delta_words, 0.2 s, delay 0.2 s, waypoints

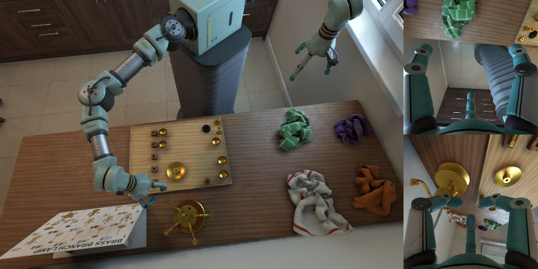R -194 814 99, 44 90 -6, 31 -8 95, 34, tips 0 -26 132, 22 13 132, -22 13 132. L 400 613 553, 0 100 0, -75 0 -66, 142, tips 0 82 147, 71 -41 147, -71 -41 147. Base. Camera 1010, -2 92 39, 100 2 0

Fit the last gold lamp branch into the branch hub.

R left 70 down 50 away 60 tipnear 3 ccw 19 tipleft 1 open 1t500500501i501500500m499500500 L right 1 near 1 tipaway 0 B501500500
